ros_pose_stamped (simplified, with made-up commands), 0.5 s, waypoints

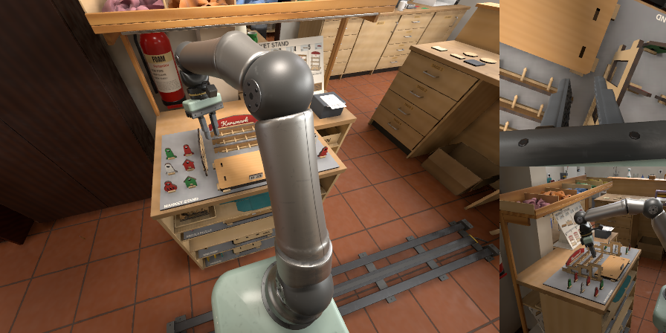R 511 117 145, -31 -7 -95, -44 90 7, 24. Base. Camera 7 129 551, 62 -18 -76, -28 -96 0
pose: {position: {x: 0.5109, y: 0.1168, z: 0.1453}, orientation: {x: 0.228, y: -0.960, z: 0.000, w: 0.162}}
gripper: {position: 0.0240}
base: {forward: 0.0000, left: 0.0000, turn_left: 0.000}

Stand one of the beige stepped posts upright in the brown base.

pose: {position: {x: 0.5651, y: 0.1665, z: 0.1160}, orientation: {x: 0.003, y: -0.974, z: -0.002, w: 0.227}}
base: {forward: 0.0000, left: 0.0001, turn_left: 0.000}
